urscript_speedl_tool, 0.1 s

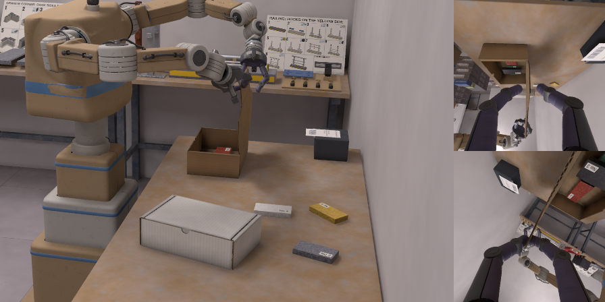R 58 505 1971, 37 43 82, -86 50 13, 0, tips 0 -8 146, 0 6 146. L 106 584 2263, -4 71 -71, 100 0 -5, 24, tips 0 21 146, 0 -20 147. Base. Camera 786, 1 34 94, 100 -3 0

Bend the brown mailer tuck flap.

speedl(in_tool([-0.007, 0.035, -0.007, 0.35, 0.02, -0.62]), a=5) # right
rq_move(255) # right
set_thumb([0.000, 0.000, 0.000]) # right
set_index([0.000, 0.000, 0.000]) # right
speedl(in_tool([0.000, 0.000, 0.000, 0.00, 0.00, 0.00]), a=5) # left
rq_move(207) # left
set_thumb([0.000, 0.000, 0.000]) # left
set_index([0.000, 0.000, 0.000]) # left
set_base([0.000, 0.000, 0.00])
